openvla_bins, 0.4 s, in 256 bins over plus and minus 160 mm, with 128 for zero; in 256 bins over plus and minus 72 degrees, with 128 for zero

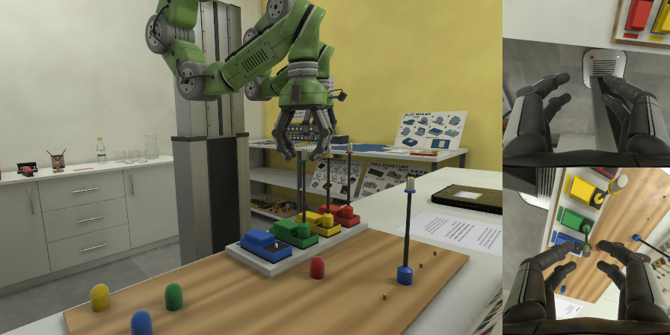R 107 -30 609, 3 99 17, 90 5 -43, 35, tips 19 -26 146, 18 25 146, -18 25 147, -18 -24 147. L 227 -104 965, 3 99 17, -72 14 -68, 49, tips 18 33 147, 18 -32 147, -18 -32 147, -18 32 147. Base. Camera 1057, -3 -99 -17

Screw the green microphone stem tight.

131 128 132 126 42 114 72 128 128 128 128 128 128 128 128 128 128 128 128 128 128 128 128 128 128 100 128 128 128 128 128 128 128 128 128 128 128 128 128 128 128
